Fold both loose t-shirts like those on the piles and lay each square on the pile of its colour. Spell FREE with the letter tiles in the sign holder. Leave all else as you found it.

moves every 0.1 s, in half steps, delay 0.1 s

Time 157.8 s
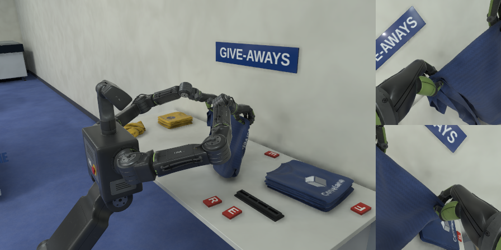C520 R561635601529593524571462560000t520548620i523563626m505561625r487556622l472556610e515622503 L532634652535593513413538468001t519454621i520436627m505440626r487447622l472445609e425625670

B531433522
B531434522
R496496499 B531435522
B530436522
B529438521
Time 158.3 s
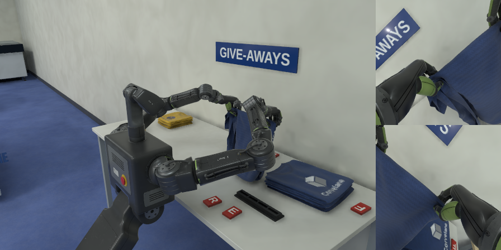C520 R589635592527593526566462565000t520548620i523563626m505561625r487556622l472556610e552622490 L556634640534593516416538461001t519454621i520436627m505440626r487447622l472445609e448625649

B527441520
B526444519
B524447518
B522451516
B520455515
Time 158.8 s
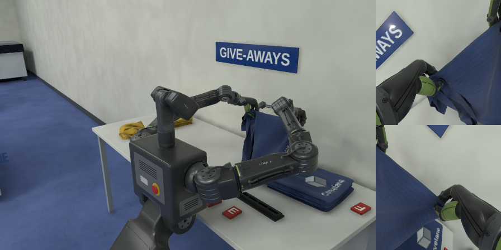C520 R614636586525593528561462570000t520548620i523563626m505561625r487556622l472556610e585622482 L577635631533593519419538455001t519454621i520436627m505440626r487447622l472445609e469625632

Rr501498500 B519460514
B517464512
B514469510
B511474509
B509480507
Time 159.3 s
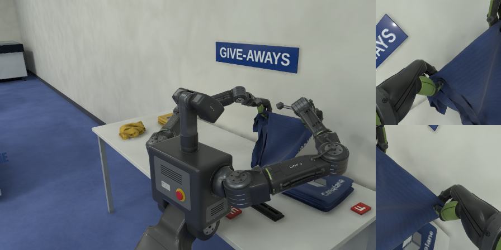C520 R630636583523593529558462573000t520548620i523563626m505561625r488555622l472556610e607622477 L591635627532593520421537452001t519454621i520436627m505440626r487447622l472445609e484625622

B507485505
B504491503
hold
hold
hold
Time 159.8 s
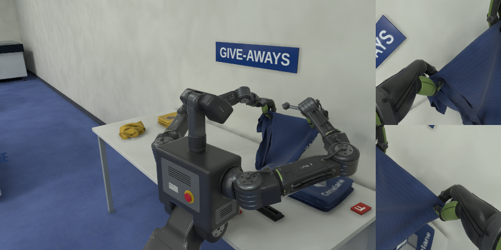C520 R634635582523593530557462573000t520548620i523563626m505561625r488555622l472556610e614622476 L595635626532593520422538450001t519454621i520436627m505440626r487447622l472445609e489625619

hold
hold
hold
hold
hold
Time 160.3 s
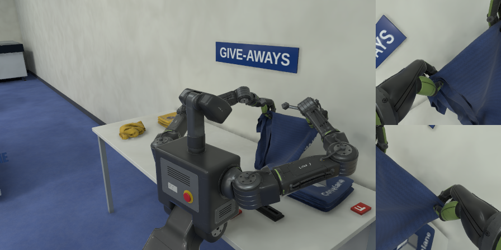C520 R634636582523593530557462573000t520548620i523563626m505561625r488555622l472556610e614622476 L594635626532593520422538450001t519454621i520436627m505440626r487447622l472445609e489625619

hold
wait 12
R498496499
R498488499e500492503 L498490499e503492500
R498476499e500478503 L498476499e503478500
R497462498e499464502 L498460499e503464500
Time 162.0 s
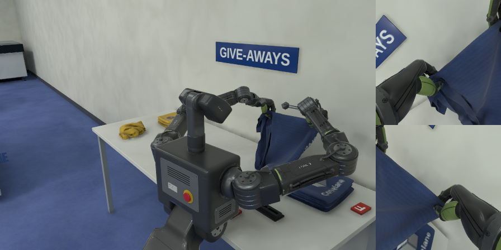C520 R634635583523593530557462573000t520548620i523563626m505561625r488555622l472556610e614622476 L594634626532593520422537450001t519454621i520436627m505440626r487447622l472445609e489625619

R497450498e499458502 L497450498e504458498
R498444496e499454504 L497444498e504454498
R498446499e499454504 L497446498e504454498
R498454499e500458503 L498454499e503456500
R498454499e500458503 L498454499e503456500
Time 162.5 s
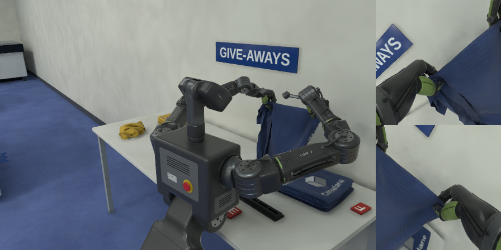C520 R634622582523593530557462573000t520548620i523563626m505561625r488555622l472556610e614610476 L594621626532593520422538451001t519454621i520436627m505440626r487447622l472445609e489613619

R498452499e499456502 L498452499e503456500
R497454498e499458502 L497456498e503458500
R497458498e500460503 L496458499e503460500
R497456498e500460503 L496456499e502460501
R498456499e500458503 L498456499e503458500
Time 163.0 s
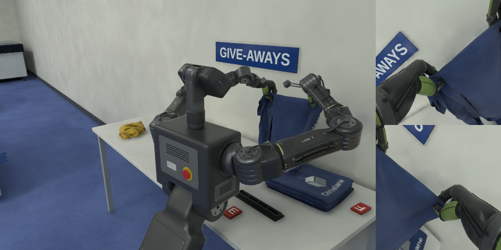C520 R634611583523593530557462573000t520548620i523563626m505561625r488555622l472556610e614598476 L594610626532593520422538450001t519454621i520436627m505440626r487447622l472445609e489601619

R498462499e502460501 L498462499e502460501
R498474496e502470501 L497472498e500470500
R498488496
R497496498
hold
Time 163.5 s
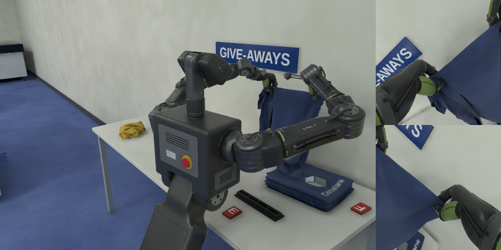C520 R634603582523593530557462573000t520548620i523563626m505561625r488555622l472556610e614590476 L594602626532593520422538450001t519454621i520436627m505440626r487447622l472445609e489593619

hold
hold
hold
hold
hold
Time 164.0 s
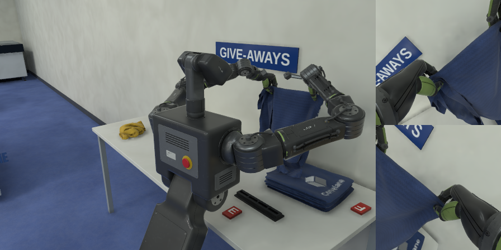C520 R634603582523593530557462573000t520548620i523563626m505561625r488555622l472556610e614590476 L594602626532593520422538450001t519454621i520436627m505440626r487447622l472445609e489593619

hold
hold
hold
hold
R502488484 L501488486
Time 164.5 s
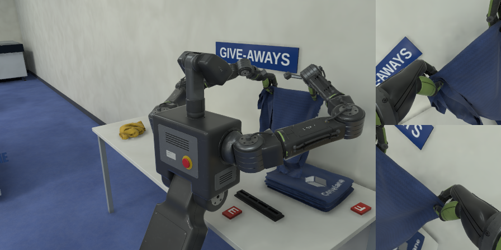C520 R634603583523593530557462573000t520548620i523563626m505561625r488555622l472556610e614590476 L594602626532593520422538450001t519454621i520436627m505440626r487447622l472445609e489593619

R504480471 L505478474501500498500
R504474464501500498500 L506472465
R504474464 L506474465
R506474465503502500500 L505476466501500498500
R505476466 L505476469
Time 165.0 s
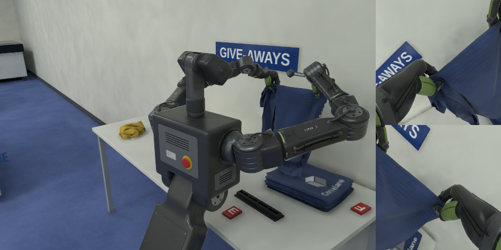C520 R635599576524592530556462573000t520548620i523563626m505561625r488555622l472556610e614589471 L596598620532592521422538451001t519454621i520436627m505440626r487447622l472445609e492590617

R505476466 L505476469500502497500
R504476468501500498500 L505476469
R502476467 L504474468
R503476465 L504474468501500498500
R505474466501502498500 L504476468
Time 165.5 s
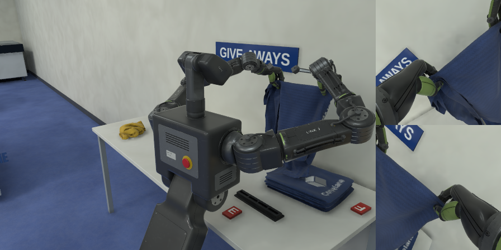C520 R637593568525592531557460572000t520548620i523563626m505561625r488555622l472556610e614588463 L598592611534592521422540452001t519454621i520436627m505440626r487447622l472445609e496586614

R504474468e498494476 L505476469501500498500
R504476468e496490475 L504474471
R504476468501500498500e497494478 L503476470501502498500
R504476468 L504476468
R502476467 L504474468501500498500
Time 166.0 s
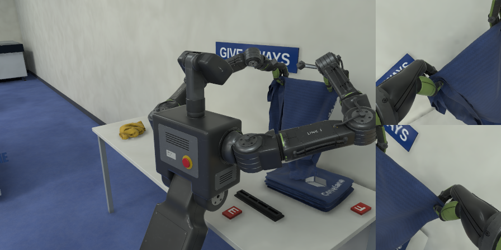C520 R640587559526591532557459571000t520548620i523563626m505561625r488555622l472556610e614587457 L601586603535591521422541453001t519454621i520436627m505440626r487447622l472445609e500582611

R503474465501502498500 L505474469
R503476470 L503478472500500497500
R501484481 L500484483
hold
hold
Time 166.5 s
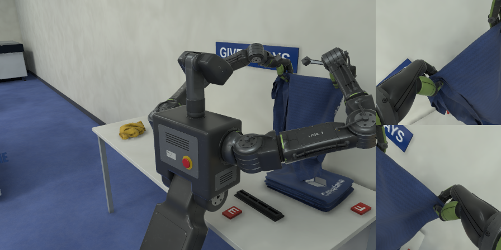C520 R641582551527591533557458570000t520548620i523563626m505561625r488555622l472556610e613587452 L603580595536591522422542453001t519454621i520436627m505440626r487447622l472445609e504579607

hold
hold
hold
hold
hold
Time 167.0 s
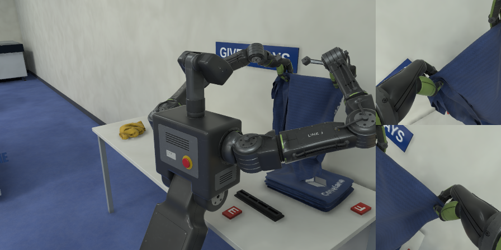C520 R641582551527591532557458570000t520548620i523563626m505561625r488555622l472556610e613587452 L603580596536591521422542453001t519454621i520436627m505440626r487447622l472445609e504579607

hold
L494498501
hold
hold
hold
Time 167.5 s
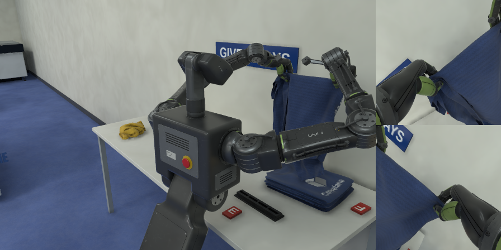C520 R641582551527591532557458570000t520548620i523563626m505561625r488555622l472556610e613587452 L603580596536591521422542453001t519454621i520436627m505440626r487447622l472445609e504579607

hold
hold
hold
hold
hold
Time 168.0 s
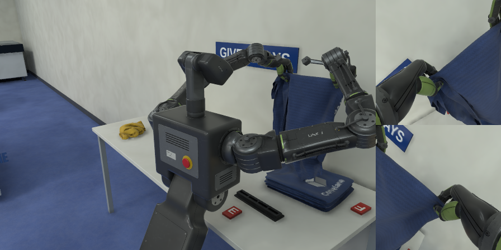C520 R641582551527591532557458570000t520548620i523563626m505561625r488555622l472556610e613587452 L603581596536591522422542453001t519454621i520436627m505440626r487447622l472445609e504579607

hold
hold
hold
hold
hold
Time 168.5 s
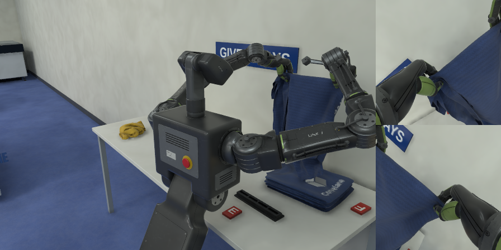C520 R641582551527591532557458570000t520548620i523563626m505561625r488555622l472556610e613587452 L603581596536591521422542453001t519454621i520436627m505440626r487447622l472445609e504579607

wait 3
R496508499 L496508499501500498500e496500502
R496518499503500500500 L496518499
R496524499 L496524499501500498500
R497522500501500498500 L497526500501500498500
R499524502502500497500 L498526503501500496500
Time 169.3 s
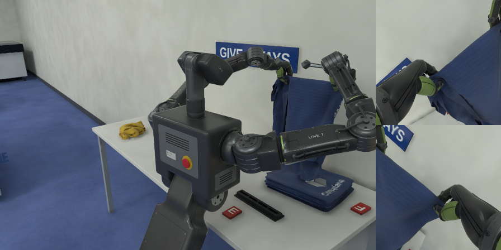C520 R641585551527590534557457570000t520548620i523563626m505561625r488555622l472556610e613589450 L603584595537590522423543454001t519454621i520436627m505440626r487447622l472445609e503580608

R502526504 L499526504
R504528508501500498500 L504528508501500498500
R511528513501500498500 L511528513502500497500
R515530516504500498500 L515532516
R519530519 L517530520502500497500
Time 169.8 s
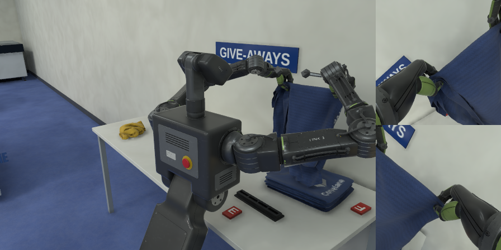C520 R643593553528589535556455569000t520548620i523563626m505561625r488555622l472556610e614593449 L605592597539589523423546455001t519454621i520436627m505440626r487447622l472445609e503585610

R522530521502500497500 L520530520
R523530522e505512514 L522530524501500496500
R525532523502500497500e505512516 L525534526501498496500
R528532526e504510518 L525532526
R527532527504500498500 L525532526502500497500
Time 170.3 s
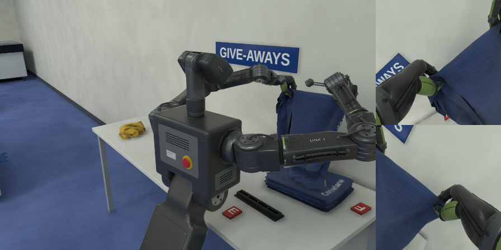C520 R650602559530588537555452568000t520548620i523563626m505561625r488555622l472556610e615597452 L612601603541588525425548455001t519454621i520436627m505440626r487447622l472445609e505591611

R527530527 L527532527e512522497
R528530526 L525530526501500496500e516518495
R527532525502500497500 L527530525501500496500e518520493
R525532523 L524534525501500496500e518522493
R523530522504500498500 L521528523
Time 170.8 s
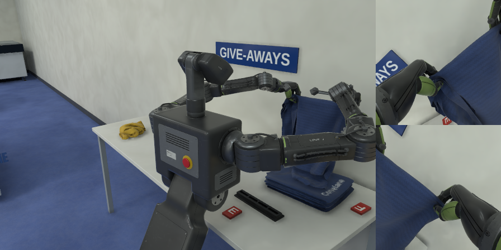C520 R659612566531587539554450568000t520548620i523563626m505561625r488555622l472556610e616600457 L620611611543587526426550456000t519454621i520436627m505440626r487447622l472445609e509597610

R520528520 L520528520502500497500
R519528519502502497500 L519530519502500497500
R519528519502502497500 L517530520501498496500
R519528521504500498500 L517530520501498496500
R520528520504500498500 L519528519502500497500
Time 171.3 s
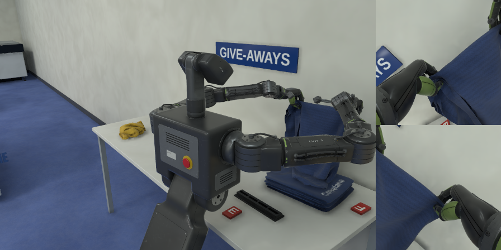C520 R665621572533585540554448566000t520548620i523563626m505561625r488555622l472556610e617605462 L627620616545585527427552456000t519454621i520436627m505440626r487447622l472445609e512602608

R519528519 L519530519502500497500
R520528517502500497500 L519528519501500496500
R519528519502500497500 L517528520501500496500
R519530519 L517528520502500497500
R519528519502500497500 L519530519502500497500
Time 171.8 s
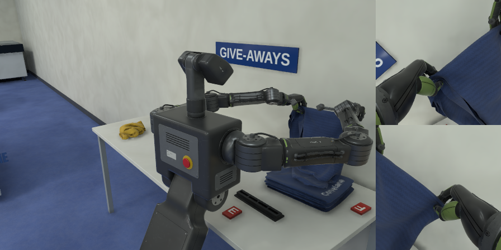C520 R672630577534584542553446565000t520548620i523563626m505561625r488555622l472556610e617609468 L633628622547584528428555457000t519454621i520436627m505440626r487447622l472445609e516608606

R519528519504500498500 L519528519501498496500
R519528519504500498500 L519528519501498496500
R519528519502502497500 L517528520502500497500
R519528519502502497500 L516528519502500497500
R519526519 L517528517501500496500
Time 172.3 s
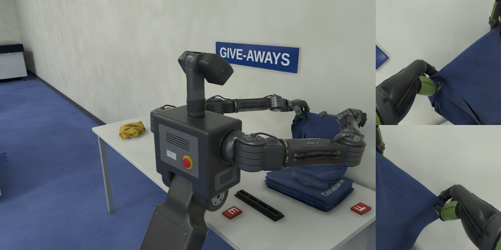C520 R678638583536582544552443564000t520548620i523564626m505561625r488555622l472556610e616614476 L639637627549582529429557458000t519454621i520436627m505440626r487447622l472445609e521613600

R515526516502500497500 L515526516501500496500
R507514510 L507514510
hold
L494494498501498498500
hold
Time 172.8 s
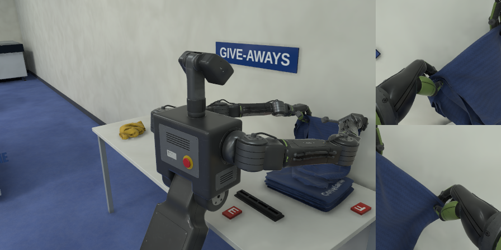C520 R682644586537581545551442563000t520548620i523564626m505561625r488555622l472556610e615616482 L644643631550581529430558458000t519454621i520436627m505440626r487447622l472445609e526616595

L494498498
hold
hold
L493498500
R493498500
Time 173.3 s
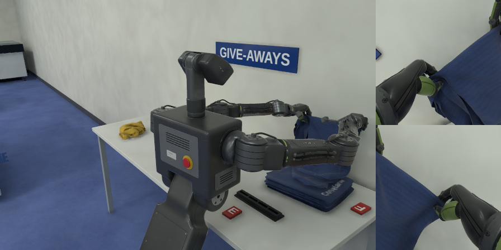C520 R682644586537581545551441563000t520548620i523564626m505561625r488555622l472556610e615616482 L644643631550581530431559458000t519454621i520436627m505440626r487447622l472445609e526616595

hold
L493496500
hold
hold
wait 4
R481500489 L479500487e485500517
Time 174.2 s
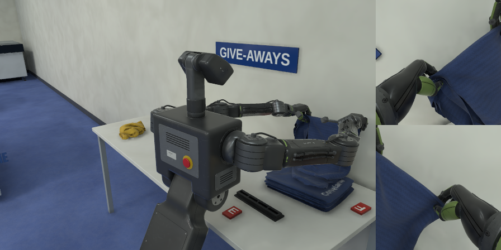C520 R682644586537581545551441563000t520548620i523564626m505561625r488555622l472556610e615617482 L643643631550581530431559458000t519454621i520436627m505440626r487447622l472445609e526616595

R468504476 L468504476e469506532
R463508470i497470487 L461506472e468510534
R464508471 L463508470
R466508472e502510467 L463510473
R467508474m500486494 L466510475
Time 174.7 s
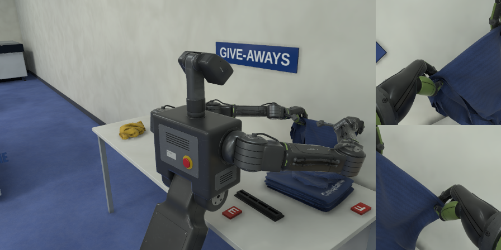C520 R674646580537581545551441563000t519549620i520564627m505561625r488555622l472556610e616621472 L636645624551581531431559458000t519454621i520436627m505440626r487447622l472445609e518618603

R467512474 L468510476
R467514474 L466512475
R467514474r500498499l500499500 L466514475
R469512475 L466512475
R469514475t502531480 L466514475
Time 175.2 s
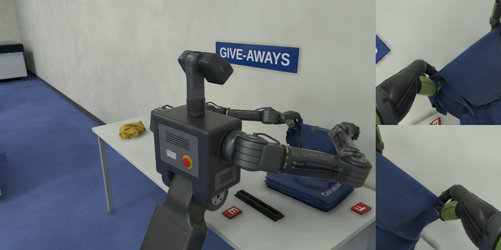C520 R666650573537581545551441563000t519548620i520564627m504560625r488554622l472555610e615625462 L628648618550581530431559458000t519454621i520436627m505440626r487447622l472445609e511622608

R468516476 L468516476501500498500
R469518475 L468518479e484514508
R469518475501500498500i500469486 L468518476e484510508
R469520475 L468518476
R471520476m500486493 L468520476
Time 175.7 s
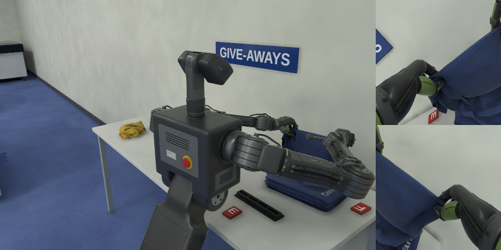C520 R658655567538580546551441563000t519549620i520564627m504560626r487554622l472555609e614629454 L620654611551580531431560459000t519454621i520436627m505440626r487447622l472445609e506626611

R471520479 L469522477
R471522479 L471520479
R472522477t503531479e492510477 L471522479501500498500
R472524477501500498500e492508477 L471522479
R472524477e491512478 L471524479
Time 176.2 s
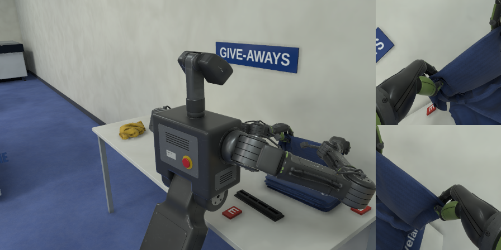C520 R651661560538580546550440562000t519549620i520564627m503560626r487554622l472555609e611633447 L613660605552580531432560459000t519454621i520436627m505440626r487447622l472445609e501631612

R471526479 L471526479
R472528477 L469528477e487516501
R472528477 L471528479500500497500e488516499
R472530477503500500500 L471530479
R474532478 L471532479
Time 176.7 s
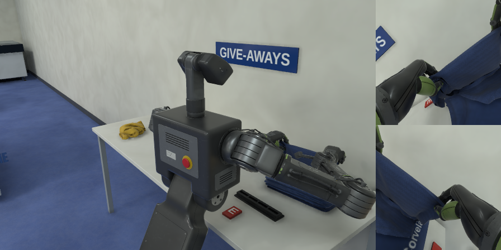C520 R644669554538580547550440562000t519549620i520564627m503560626r487554622l472555609e608636441 L606668598552579531432561459000t519454621i520436627m505440626r487447622l472445609e498636612

R474532481 L474530481
R476530482 L476532482
R477534483 L476534485501500498500
R481532486 L479532487
R484532488 L483532490e495516494
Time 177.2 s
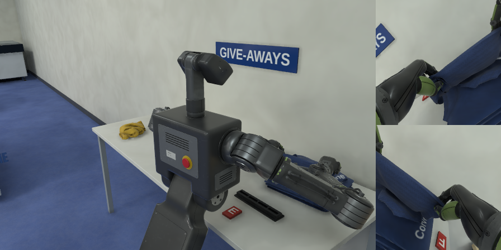C520 R638678549538579548550439561000t519549620i520564627m503560626r487554622l472555609e604641436 L600677594553579532432562460000t519454621i520436627m505440626r487447622l472445609e494643610

R487532491 L485532489e498514493
R489532492 L487532491e496516492
R489532492 L488532493
R492532491 L489532495
R492530494 L491530496
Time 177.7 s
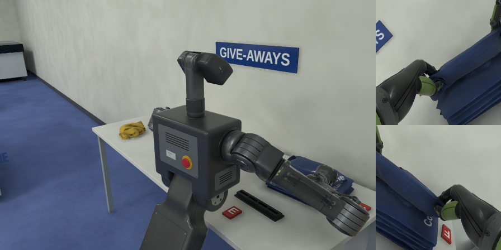C520 R635688547538579548550439561000t519549620i520564627m503560626r487554622l472555609e601646434 L597686591553579532432562460000t519454621i520436627m505440626r487447622l472445609e492648608

R495518496 L492518497
L496504499
R498498499
hold
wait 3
R507470510e516482509 L507472510499498502500
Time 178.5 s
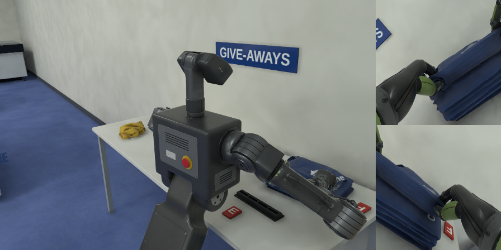C520 R635691546538579548550439561000t519549620i520564627m503560626r487554622l472555609e600648434 L597690590553579532432562460000t519454621i520436627m505440626r487447622l472445609e492651607

R517444520497500500500 L517446520498498503500
R524432525496500502500 L522432524498500503500e516456519
R521434523495500504500 L519434524498500503500i499531486e516454519
R519432521 L518434523498500503500e517456515
R516432519498500503500 L517434520498500503500e513458512
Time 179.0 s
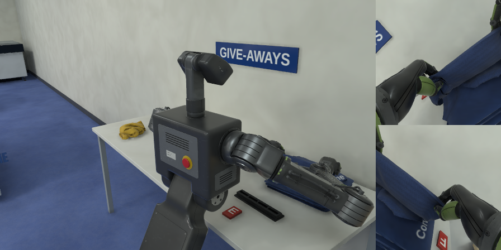C520 R640678552537581545551442563000t519549620i520564627m503560626r487554622l472555609e605641438 L602676596550581530431559458000t519454621i521436627m505440626r487447622l472445609e495642610

R514432518498500503500 L516432519498500503500e515458511
R513432517496500502500 L514434518498500503500e515456511
R509434514496500502500 L511434515498500503500e510460510
R508432513498498503500 L508432513498500503500e508460509
R503432510498498503500 L503432510498500503500
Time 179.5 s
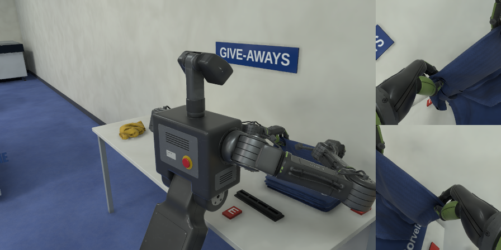C520 R645660556534584543552445565000t519549620i520564627m503560626r487554622l472555609e611631442 L606659600547583528429555457001t519454621i522436627m505440626r487447622l472445609e498631614

R500432507496500502500 L500434507498500503500
R496432505496500502500 L496432505498500503500
R495432504496500502500 L495432504499500504500
R493432502498500503500 L495432504499500504500e506452505
R493432502498500503500 L495434504498500503500
